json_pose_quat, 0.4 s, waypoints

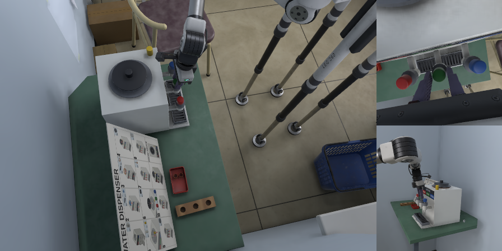R 709 62 195, 20 -3 -98, -10 -99 1, 31. Base. Camera 868 558 1121, -15 -32 -94, -95 30 5
{"arm": {"position": [0.709, 0.062, 0.195], "rotation": [0.009, 0.993, -0.051, 0.102], "gripper": 0.031}, "base": [0.000, 0.000, 0.000]}

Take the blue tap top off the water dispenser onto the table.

{"arm": {"position": [0.708, 0.061, 0.202], "rotation": [0.010, 0.993, -0.053, 0.102], "gripper": 0.040}}
